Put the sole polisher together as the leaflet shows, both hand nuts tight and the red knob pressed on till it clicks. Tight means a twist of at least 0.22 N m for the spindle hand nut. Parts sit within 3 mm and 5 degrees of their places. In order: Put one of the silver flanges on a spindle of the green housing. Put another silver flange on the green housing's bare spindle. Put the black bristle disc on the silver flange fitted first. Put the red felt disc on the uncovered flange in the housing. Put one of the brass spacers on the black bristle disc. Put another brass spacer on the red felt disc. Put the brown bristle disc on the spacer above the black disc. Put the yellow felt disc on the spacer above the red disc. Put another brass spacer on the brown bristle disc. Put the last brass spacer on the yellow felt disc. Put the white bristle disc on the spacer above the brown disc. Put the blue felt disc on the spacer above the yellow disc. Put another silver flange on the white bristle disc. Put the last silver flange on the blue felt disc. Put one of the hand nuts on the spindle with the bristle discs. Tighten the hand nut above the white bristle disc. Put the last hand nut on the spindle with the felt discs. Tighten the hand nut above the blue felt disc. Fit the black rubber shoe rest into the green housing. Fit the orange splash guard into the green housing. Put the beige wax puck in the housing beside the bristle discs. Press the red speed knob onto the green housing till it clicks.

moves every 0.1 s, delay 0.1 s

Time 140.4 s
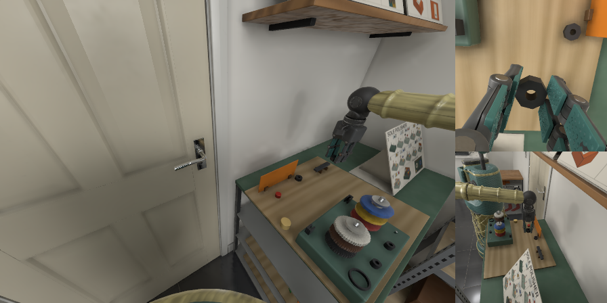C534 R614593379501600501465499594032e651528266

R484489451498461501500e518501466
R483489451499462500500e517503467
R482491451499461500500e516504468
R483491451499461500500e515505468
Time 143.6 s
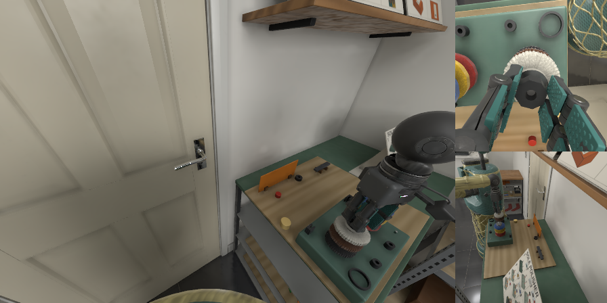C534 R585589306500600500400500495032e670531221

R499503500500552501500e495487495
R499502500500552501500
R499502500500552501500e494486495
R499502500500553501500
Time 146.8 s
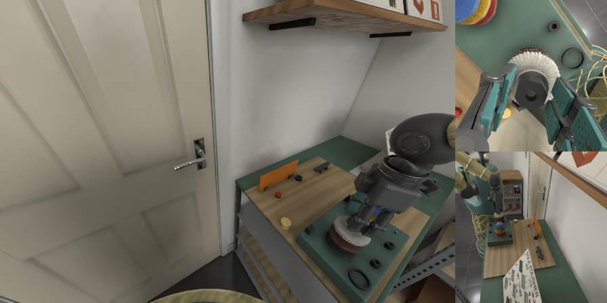C534 R585590306500600500455500411044e612466209

R499500501500480500500e521512498
R500499500500460500500e539523498
R502500500500451500500e544528499
R500500500500450500500e542529501
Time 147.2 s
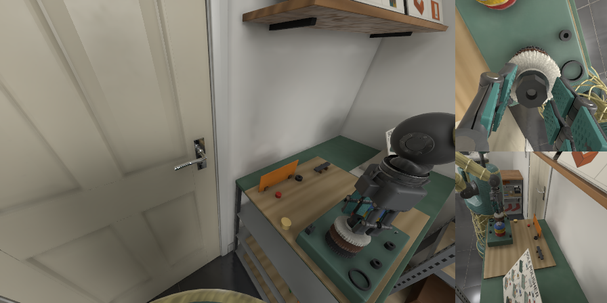C534 R585590306500600500495500400044e620471209

R498500501500449499500e538530502
R499500501500449499500
R500501500500449500500e532529504
R500500500500449500500e531530504
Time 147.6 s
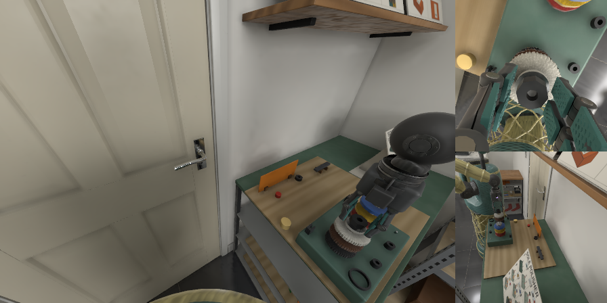C534 R585590306500600500567500426044e637483209

R500501500500449500500
R499500500500449500500e523527506
R499500500500449499500
R500501500500449499500e519524506
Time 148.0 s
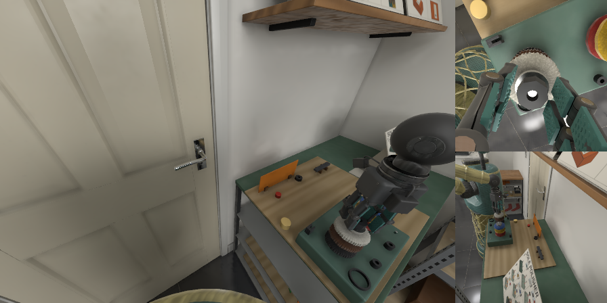C534 R585590306500600500600500495044e649496211

R499500500499449500500
R499500500499449500500e516524506
R499500500500449500500
R500500500500449500500e514522505
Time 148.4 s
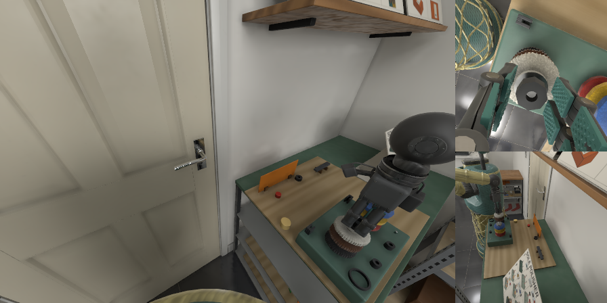C534 R584590306500600500574500567044e657506214

R500500500500450500500
R499501500500449499500e512519506
R499500500500448499500
R500500500500450500500e510519505
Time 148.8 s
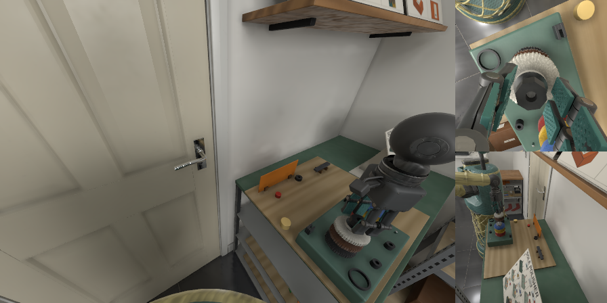C534 R584590306501600500504500600044e662515216

R500500500500450500500
R500501500500449500500e509518505
R499500500500448500500
R499500500500449500500e507517505
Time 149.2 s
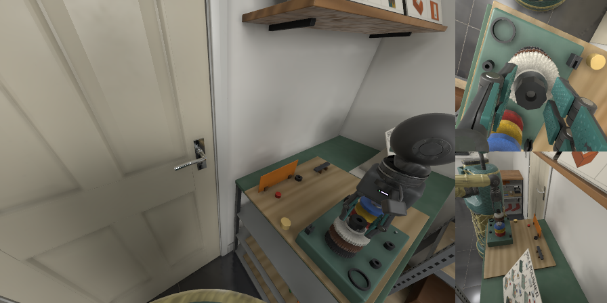C534 R585590306500600500433500574044e666523218

R500500500500450499500
R500501500500449500500e507517505
R500500500500449500500
R500500500500451500500e505516505
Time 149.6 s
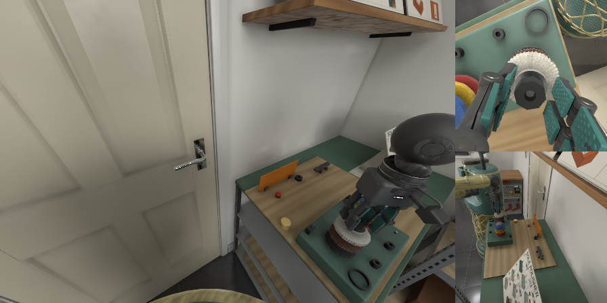C534 R585590306500600500400500505044e669530220

R499500500500469499500
R499500501500489500500
R499500500500498500500
hold
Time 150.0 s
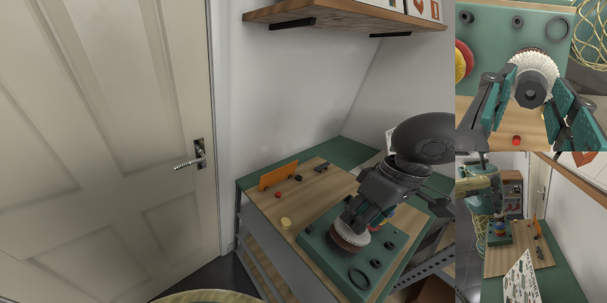C534 R585589306500600500406500467044e671534222

R500500500
R500500500500500500460
R500500500500500500460
R499500500500500500460
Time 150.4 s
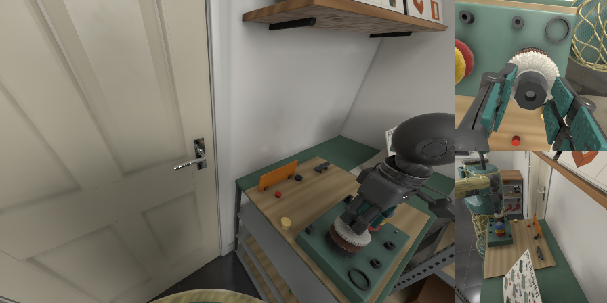C534 R585590306500600500406500467036e671534222

R499500500500500500490
R499500500500503500490
R499500500500520500490
R499500500500540500500e496489498
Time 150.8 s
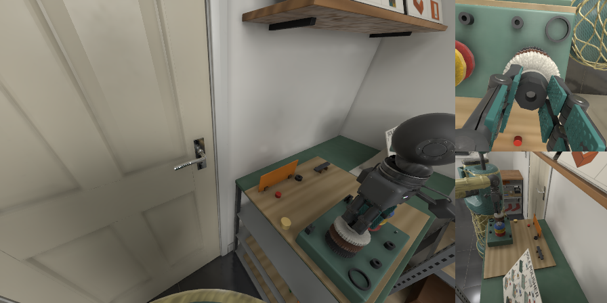C534 R585590306500600500404500473032e670534221

R499500500500549500500
R499500500500551501500
R499500500500551501500e494485494
R499500500500551501500
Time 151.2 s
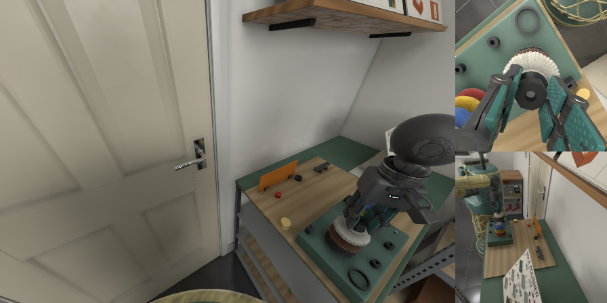C534 R585590306501600500411501545032e668528220

R499500500500551501500e494486495
R499500500500551501500
R499500500500551501500e493485494
R499500500501551501500
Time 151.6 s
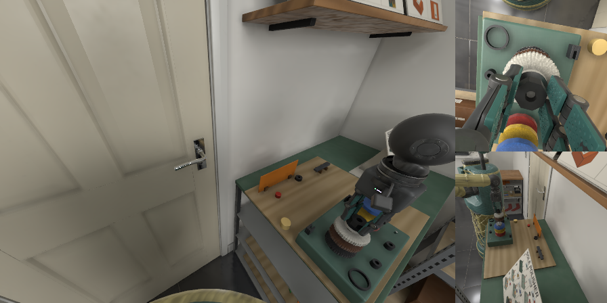C534 R585590306501600500469501595032e665520218

R499500500501551501500e492484493
R499500500501551501500
R499500500501551501500e490483493
R499500500501551501500
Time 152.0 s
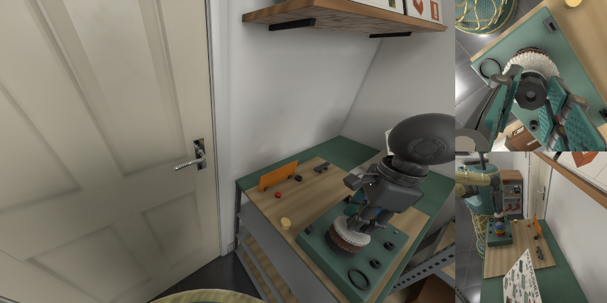C534 R585590306500600499545500589032e660512216

R499500500501552501500e488481493
R499500500501551500500
R499500500501550500500e485480494
R499500500500550500500
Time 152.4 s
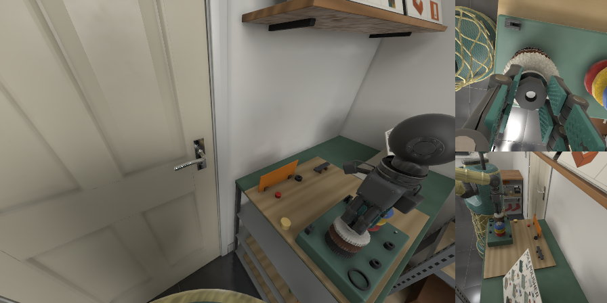C534 R585590306500600500595500531032e655503213

R499500500500552500500e482477494
R499500500501551500500
R499500500501551500500e478475495
R499500500500551500500
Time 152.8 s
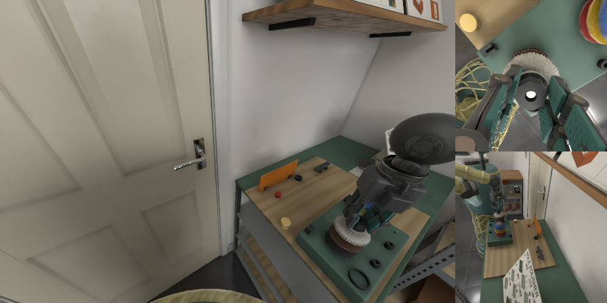C534 R585590306500600500589500455032e646493211

R498500500500551501500e472473496
R498500500501551500500e470473496
R498500500500551500500
R498500500500551501500e463471498
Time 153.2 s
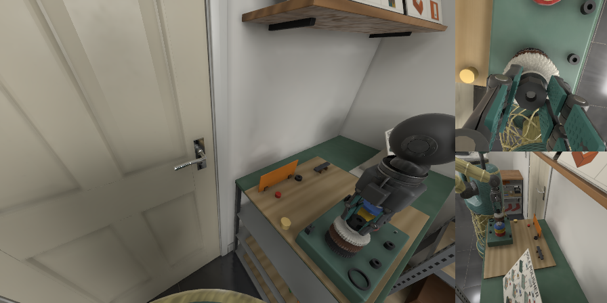C534 R585590306500600500531499405032e634481210

R498500500501551500500e460472499
R498500500501548500500
R498500500501531500500
R498499500501512500500
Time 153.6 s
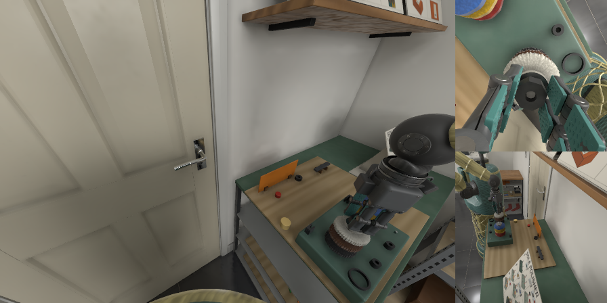C534 R585590306500600500460500409032e617469209

hold
hold
hold
R498499501500499500512
Re505503500
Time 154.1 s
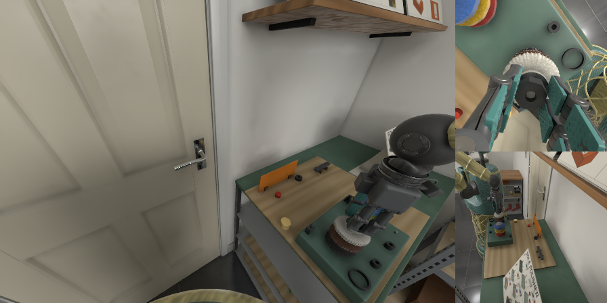C534 R585590306500600500455500411032e613467209

hold
hold
R500501500501497500500
R499500500500480500500
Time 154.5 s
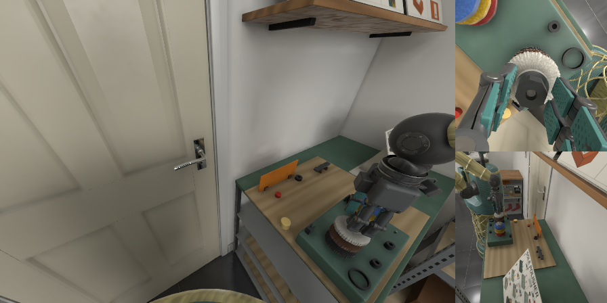C534 R585590306500600500456500410044e614467209

R500500500500460500500e536522499
R501501500500451500500e545529499
R501501500500449500500
R499500501500449500500e537530502
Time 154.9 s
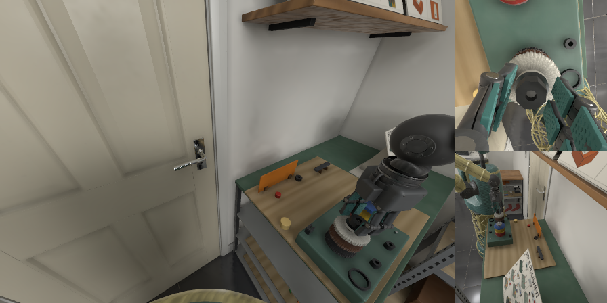C534 R585590306500600500514500401044e627476209

R498499501500450500500e534530503
R500500500500450500500e531530504
R500501500500449499500
R499501500500449499500e524526506
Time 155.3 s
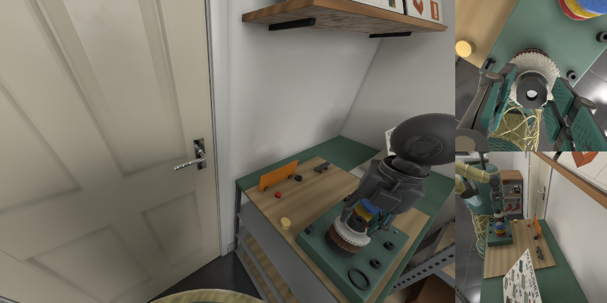C534 R585590306500600500580500440044e642488210

R498500500499450500500
R500500500499449500500e521526505
R500500500500449500500
R499500500500449500500e517524505
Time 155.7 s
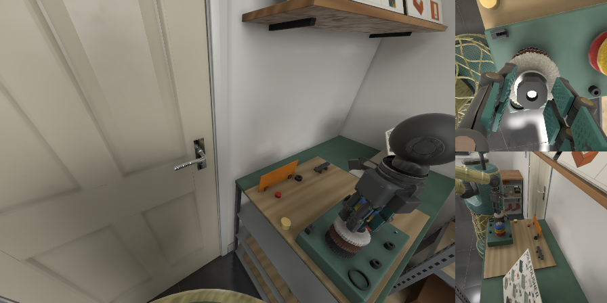C534 R585590306500600500599500514044e652499212

R499500500500449500500
R500501500500449500500e514521506
R499500500500449499500e514521506
R499500500500450499500
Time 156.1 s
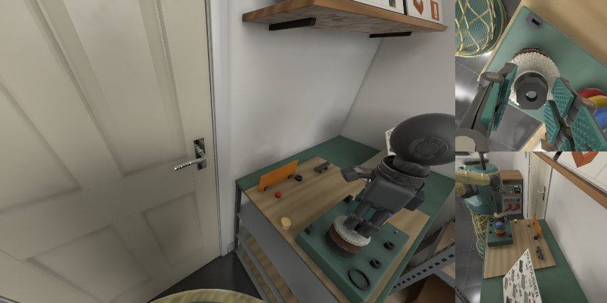C534 R584590306500600500560500580044e659509214

R499500500500449500500e511520505
R500500500500449500500
R501501500500449500500e510519505
R500500500500449500500
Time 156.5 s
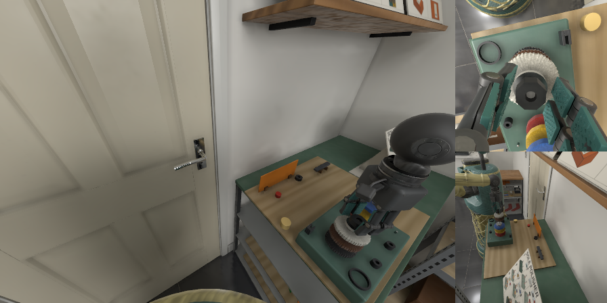C534 R584590306500600500486500599044e663518217

R499500500500449500500e508517506
R499500500500450499500
R500501500500450499500e507517506
R500500500500449500500
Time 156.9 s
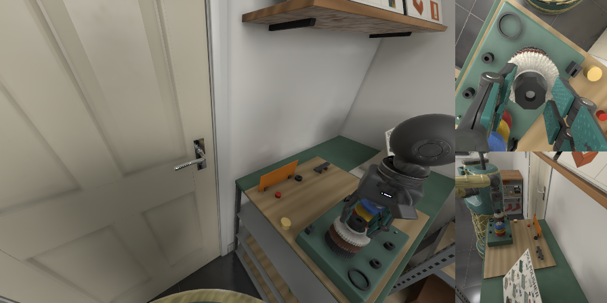C534 R584590306500600500420500561044e667525219

R500500500500449500500e507518505
R500500500500449500500
R499500500500452500500
R500500500500469499500e503509504
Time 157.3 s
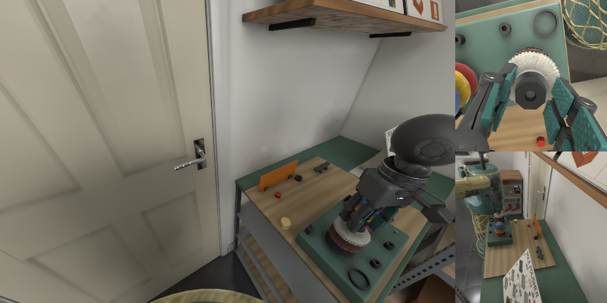C534 R585590306500600500401500487044e670533221

R500500500500488499500
hold
hold
R499500500500501500460
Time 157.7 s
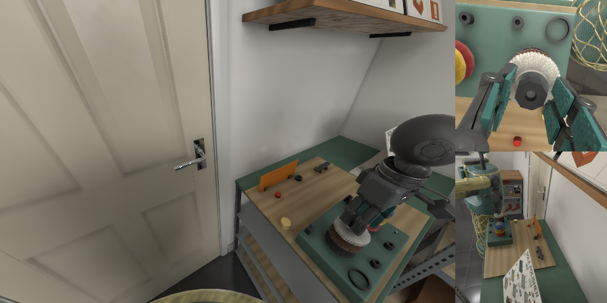C534 R585590306500600500405501468044e671535222

R499500500500501500460
R499500500500500500460
R499500500500500500468
R499500500500502500500
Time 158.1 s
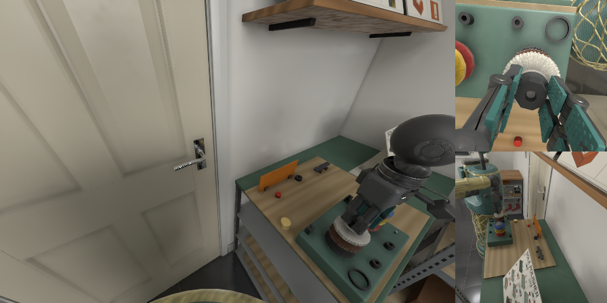C534 R585590306500600500405501469032e671535222

R499500500500520501500
R499500500500540501500e496489496
R499500500500549501500
R499500500500551501500e494486495
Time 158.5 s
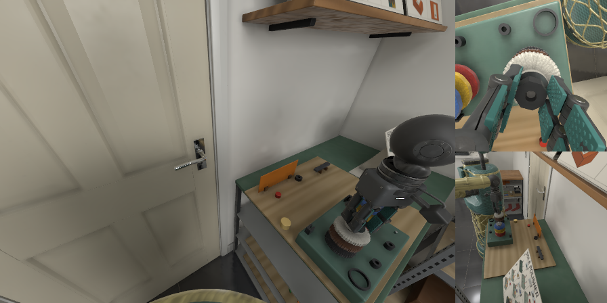C534 R585590306501600500400501508032e670532221

R499500500500551501500
R499500500500551501500e494486495
R499500500500551501500
R499500500501551501500e493485494
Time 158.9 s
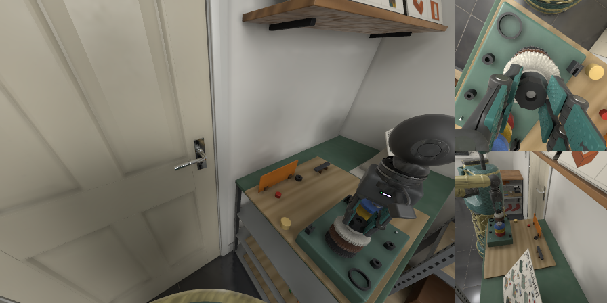C534 R585590306501600500436501577032e667525219

R499500500501551501500
R499500500501551501500e493485493
R499500500501550501500
R499500500501551501500e491484493
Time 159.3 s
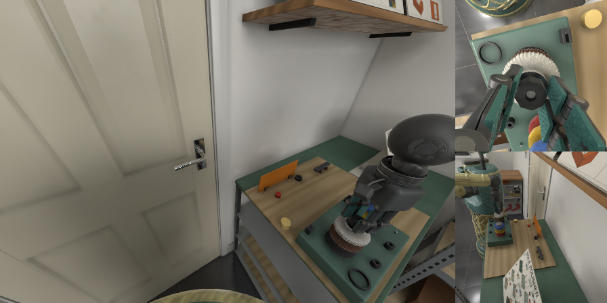C534 R585590306501600499509501600032e663517217

R499500500501551501500
R499500500501551501500e489482493
R499500500501551500500
R499500500501551500500e487480494
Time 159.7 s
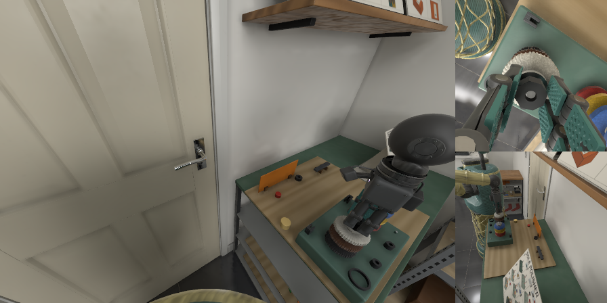C534 R585590306500600499576500564032e658509215

R499500500501551500500
R499500500501551500500e484478494
R499500500501550500500
R499500500500551500500e480476495
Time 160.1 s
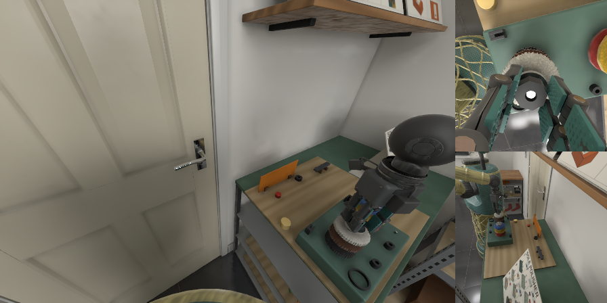C534 R585591306500600500600500492032e652500212

R499500500500552500500
R499500500500550500500e476474495
R499500500500551500500e475475496
R499500500501551500500
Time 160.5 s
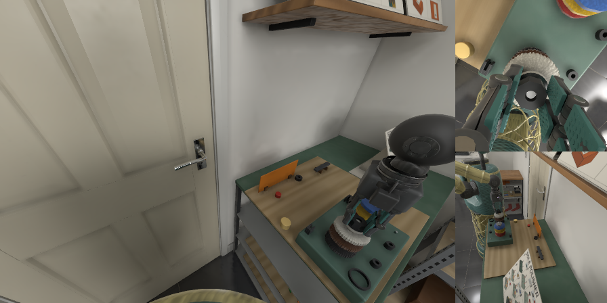C534 R585590306500600500565500424032e642488210

R499500500501550500500e468472497
R499500500500551500500
R499500500500551500500e461471499
R498500500501549500500
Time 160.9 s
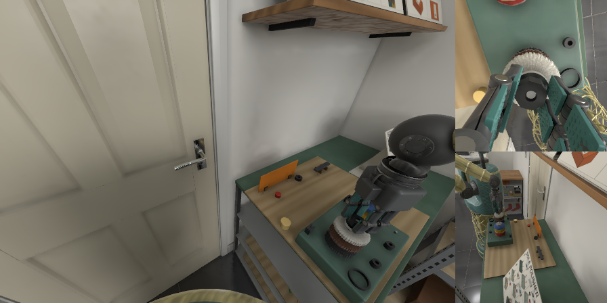C534 R585591306500600500491500400032e627476210

R499500500501531500500e473483500
R499499500500511500500
hold
hold
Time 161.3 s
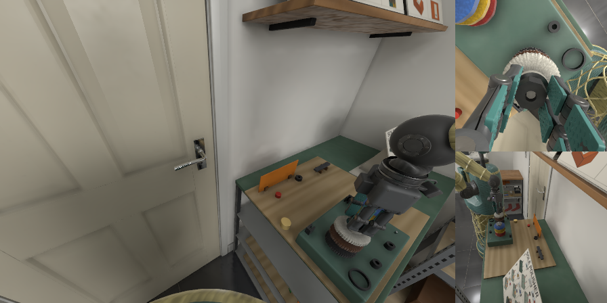C534 R585591306500600500455500411032e616469209

R499499500500500500512
hold
hold
hold
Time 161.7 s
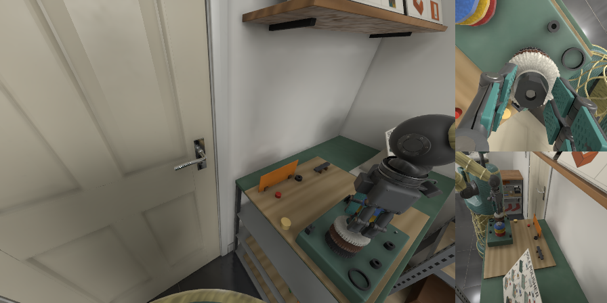C534 R585590306500600500455500411044e616468209

R499501501500489500500
R499500501500469500500e528518499
R500500500500455500500
R501501500500449500500e541530500
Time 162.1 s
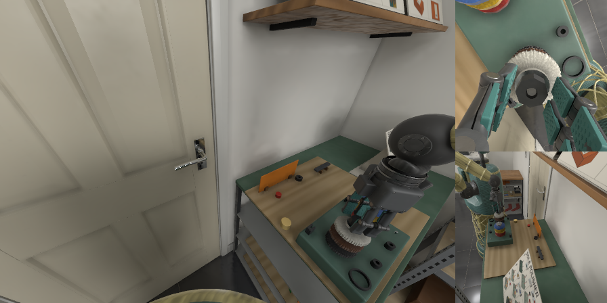C534 R585590306500600500485500401044e622472209

R500500500500449500500e540531502
R499500501500449500500e536530502
R499500500500449500500
R499501500500450500500e527528504
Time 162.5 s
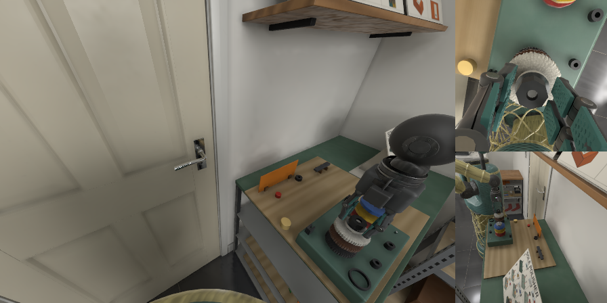C534 R585590306500600500559500420044e638485210

R499500500500449500500
R500500500500448499500e524527505
R500500500500449499500
R499501500500450500500e519524506
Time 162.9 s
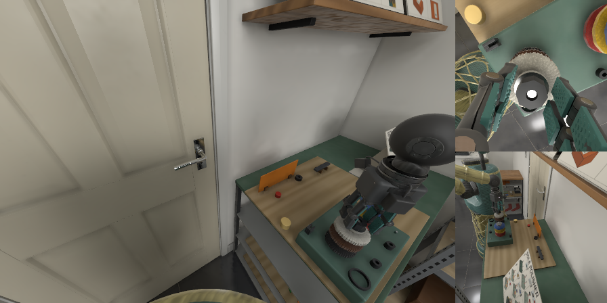C534 R584590306500600500599500485044e649497211

R499501500500449500500
R500500500500449500500e515523506
R499500500500450499500
R499500500500449500500e513521506
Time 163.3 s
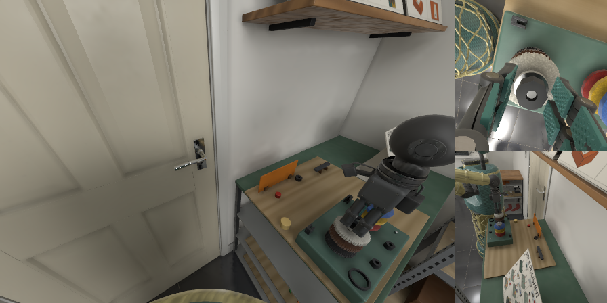C534 R584590306500600500580500559044e657507214

R499500500500449500500e513522506
R500500500500449499500
R500500500500449499500e510519506
R499500500500449500500
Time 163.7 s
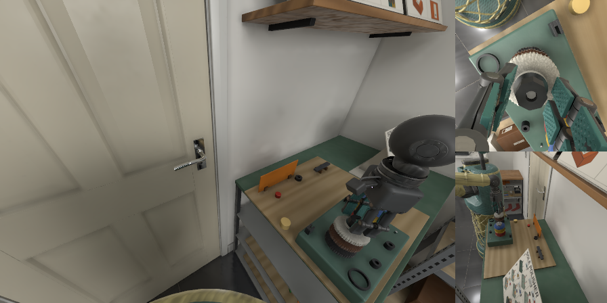C534 R584590306500600500515500599044e662515216

R500501500499449500500e510519505
R500500500500450500500
R499500500500449500500e507517505
R499500500500449499500
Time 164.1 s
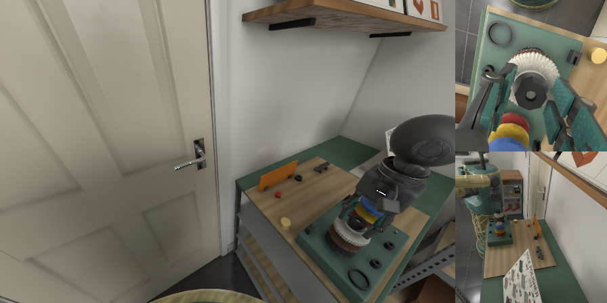C534 R584590306500600500441500581044e666523218

R501501500500449499500e507517506
R500500500500449500500
R500500500500449500500e506516505
R500500500500449500500
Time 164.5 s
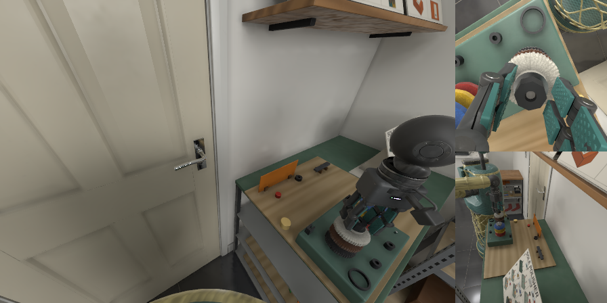C534 R585591306500600500401500515044e669531221

R500500500500459500500e503513505
R499500500500479500500
hold
hold
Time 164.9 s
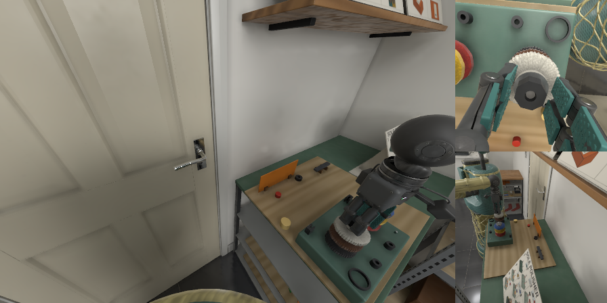C534 R585590306500600500405500467044e671536222

R500500500500500500460
R500500500500500500460
R500500500500500500460
R499500500500500500490
